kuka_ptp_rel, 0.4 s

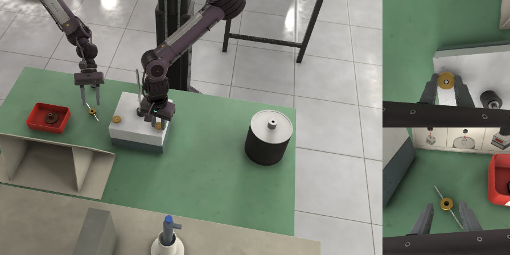R joints 47 60 -120 101 35 -26 -109, 427 -231 797, 73 23 -65, 29 -96 -1, 44. L joints 92 9 -126 68 -57 15 -37, 551 80 897, -1 0 -100, -18 -98 0, 27. Torso joints 826. Base. Camera 1376 309 2025, -59 -8 -80, -18 98 4

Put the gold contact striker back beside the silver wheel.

R: PTP_REL {A1 0.95, A2 1.91, A3 0.30, A4 2.68, A5 -0.86, A6 -0.45, A7 -0.78}
L: PTP_REL {A1 2.02, A2 0.13, A3 -0.33, A4 1.59, A5 -0.30, A6 0.96, A7 -46.57}
L: GRIP(15.8)
SET_torso({t1 -12.2})
